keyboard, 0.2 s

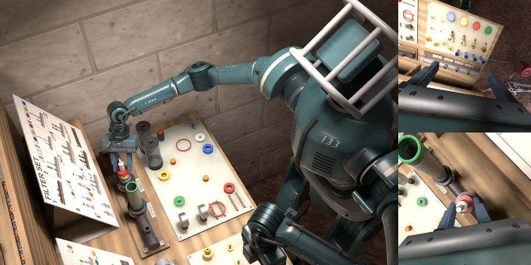R -332 1392 968, -4 91 -42, -100 0 9, 39. L 90 1117 491, 0 100 0, 48 0 -88, 110. Base. Camera 1530, -4 78 62, 100 5 0

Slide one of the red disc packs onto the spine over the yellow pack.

R> a1 f1 x3
